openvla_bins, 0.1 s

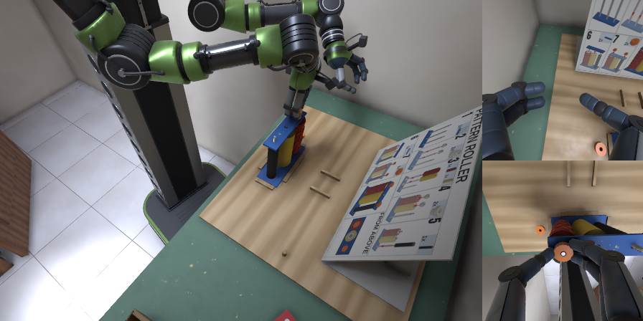R 153 -139 748, 2 63 78, -53 67 -52, 21, tips 0 -20 145, 12 18 146, -12 18 146. L 347 -218 817, 62 73 30, -54 67 -51, 46, tips 0 32 129, 12 -31 131, -12 -31 131. Base. Camera 687, -4 -62 -78

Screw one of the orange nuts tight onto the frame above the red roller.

128 128 128 129 150 155 11 128 130 127 128 127 128 128 127 128 128 128 128 128 128 128 93 128 128 128 128 128 128 128 128 128 128 128 128
